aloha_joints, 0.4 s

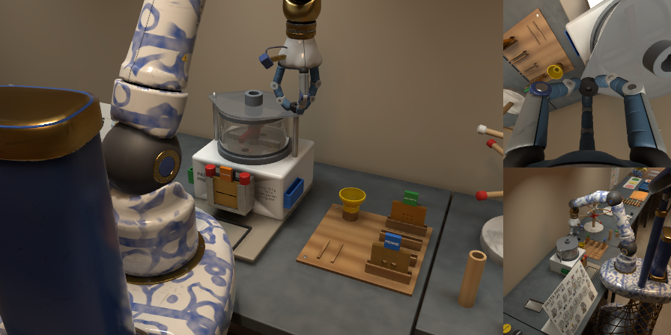R joints 26 20 5 100 -2 61 -40, 477 -165 257, 0 0 -100, 94 35 0, 21, tips 0 -18 144, 19 10 145, -14 8 145. Torso joints 572. Base. Camera -509 -299 654, 85 21 -48, 23 -97 -2
[0.448, 0.350, 0.090, 1.737, -0.034, 1.059, -0.702, 0.15, 0.000, -0.018, 0.144, 0.019, 0.010, 0.145, -0.014, 0.008, 0.145, 0.572, 0.000, 0.000, 0.000]

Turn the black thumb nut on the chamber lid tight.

[0.580, 0.354, 0.256, 1.739, -0.096, 1.064, -1.615, 0.05, 0.000, 0.004, 0.131, -0.012, -0.008, 0.123, 0.019, -0.003, 0.121, 0.572, 0.000, 0.000, 0.000]
